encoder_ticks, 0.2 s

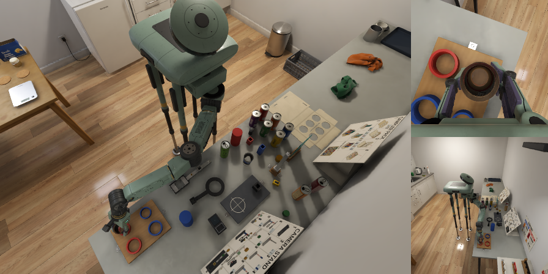R joints 51 97 98 50 93 67 -33, 430 -757 69, 15 -40 -91, -94 -34 0, 51. Torso joints 614. Base. Camera 792 -505 1167, -39 31 -87, 64 77 -1
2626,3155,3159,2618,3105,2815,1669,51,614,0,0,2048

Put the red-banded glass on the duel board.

2626,3155,3159,2618,3105,2815,1669,45,614,0,0,2048
